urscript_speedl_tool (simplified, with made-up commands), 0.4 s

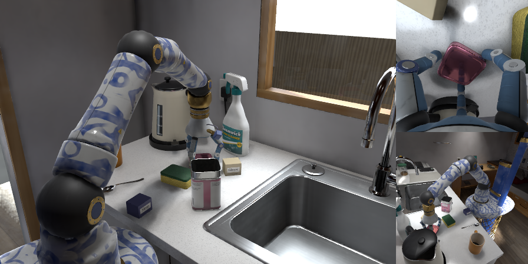R -1 514 1029, 0 100 0, -99 -1 -10, 87, tips 0 -51 147, 46 23 147, -47 24 146. Camera 1438, -1 38 93, 100 2 0

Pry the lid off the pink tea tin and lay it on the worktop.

speedl(in_tool([0.000, 0.000, 0.000, 0.00, 0.00, 0.00]), a=5)
rq_move(64)
set_thumb([0.000, -0.015, 0.000])
set_index([0.018, 0.017, 0.000])
set_middle([-0.017, 0.019, 0.000])
